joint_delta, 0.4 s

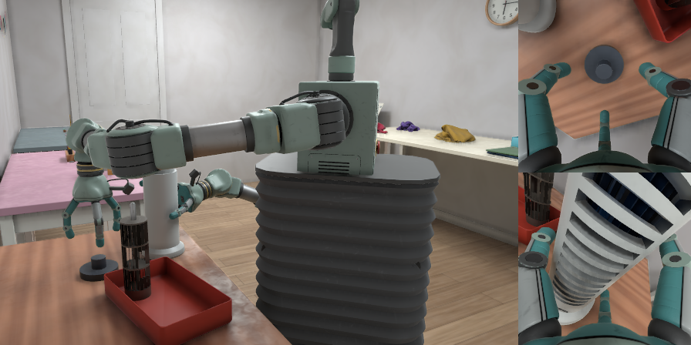R joints 20 15 -32 106 -128 46 -137, 515 65 861, 46 87 -14, 88 -47 0, 142, tips 0 -82 146, 71 42 146, -71 42 147. L joints 82 36 -84 77 -132 109 142, 583 244 847, 0 0 -100, -71 71 0, 108, tips 0 62 146, 54 -31 147, -54 -31 147. Torso joints 312. Base. Camera -80 1092 1224, 27 -94 -22, -96 -28 0

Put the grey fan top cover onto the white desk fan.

Rt500500500i500500500m501500500 L468497505490491469514501t500500500i500500500m500500500 B500500500
